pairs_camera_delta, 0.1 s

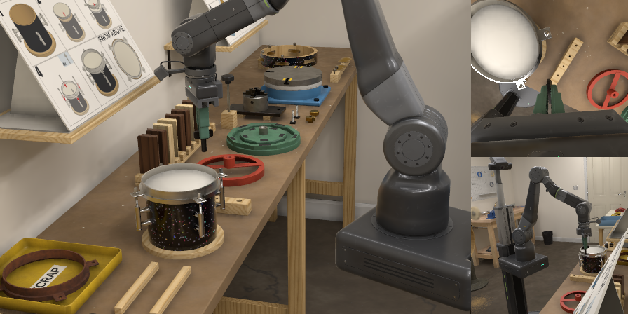R -72 -56 1755, 3 94 35, -29 -33 90, 5. Base. Camera 1618, -3 -93 -36

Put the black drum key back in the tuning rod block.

position x=+28 y=-4 z=+7 rotation rx=-0.3 ry=-8.4 rz=-3.3 grip=-5 | base forward=+0 left=+0 turn_left=+0.0
